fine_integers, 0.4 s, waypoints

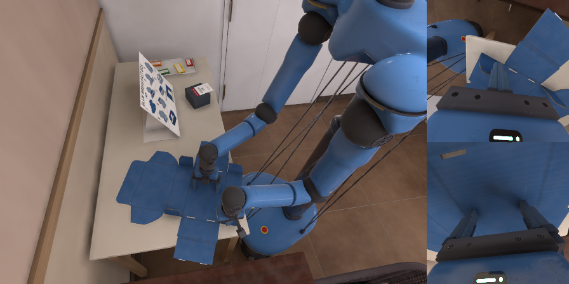R 452 96 17, 3 17 -99, -98 18 0, 94. L 368 274 81, 0 1 -100, 99 17 0, 0. Base. Camera 455 565 1002, -3 -59 -80, -100 2 3
45204,9568,1679,-19272,23060,1652,9386,36790,27352,8131,-20236,-23995,-109,0,0,0,0

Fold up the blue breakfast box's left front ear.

45104,9556,-24,-19256,23087,1630,9400,36257,22680,4866,-20238,-24006,-9,0,-6,-9,2
